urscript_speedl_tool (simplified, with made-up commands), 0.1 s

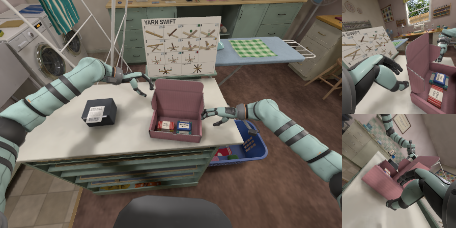R 165 490 350, -51 85 11, -83 -53 18, 55, tips 13 5 104, 18 73 105, 4 73 105. L -98 386 428, 54 81 -24, -60 18 -78, 29, tips 13 -19 104, 18 -60 105, 4 -60 105. Base. Camera 551, 0 78 62, 100 0 0

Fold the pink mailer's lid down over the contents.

right: speedl(in_tool([0.000, -0.010, 0.033, 0.00, 0.00, 0.00]), a=5)
right: rq_move(80)
right: set_thumb([0.000, 0.000, 0.000])
right: set_index([0.000, 0.000, 0.000])
right: set_middle([0.000, 0.000, 0.000])
left: speedl(in_tool([0.019, -0.018, 0.019, 0.00, 0.00, 0.00]), a=5)
left: rq_move(163)
left: set_thumb([0.000, 0.000, 0.000])
left: set_index([0.000, 0.000, 0.000])
left: set_middle([0.000, 0.000, 0.000])
set_base([0.000, 0.000, 0.00])
